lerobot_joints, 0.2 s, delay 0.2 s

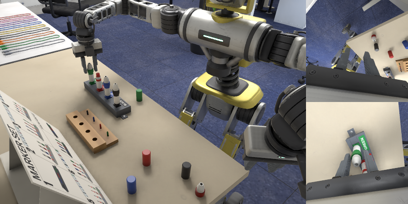R joints 82 98 -81 116 -89 91 -50, 310 -448 99, 0 0 -100, -93 36 0, 33. L joints 111 51 -104 71 -60 109 58, 453 322 210, -31 -22 -92, 58 -82 0, 35. Torso joints 343. Base. Camera 854 387 601, -62 -54 -57, -66 75 1
{"right_j1.pos": 82.3, "right_j2.pos": 97.9, "right_j3.pos": -80.8, "right_j4.pos": 116.2, "right_j5.pos": -88.6, "right_j6.pos": 90.8, "right_j7.pos": -50.5, "right_grip.pos": 30, "left_j1.pos": 110.8, "left_j2.pos": 51.0, "left_j3.pos": -103.5, "left_j4.pos": 70.6, "left_j5.pos": -59.6, "left_j6.pos": 109.4, "left_j7.pos": 58.3, "left_grip.pos": 32, "t1.pos": 343.0, "forward.pos": 0.0, "left.pos": 0.0, "turn_left.pos": 0.0}

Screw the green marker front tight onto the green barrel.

{"right_j1.pos": 85.8, "right_j2.pos": 97.6, "right_j3.pos": -83.9, "right_j4.pos": 115.9, "right_j5.pos": -88.8, "right_j6.pos": 91.5, "right_j7.pos": -100.1, "right_grip.pos": 30, "left_j1.pos": 111.0, "left_j2.pos": 50.9, "left_j3.pos": -104.0, "left_j4.pos": 70.6, "left_j5.pos": -59.5, "left_j6.pos": 109.3, "left_j7.pos": 58.2, "left_grip.pos": 32, "t1.pos": 343.4, "forward.pos": 0.1, "left.pos": -0.1, "turn_left.pos": 0.0}
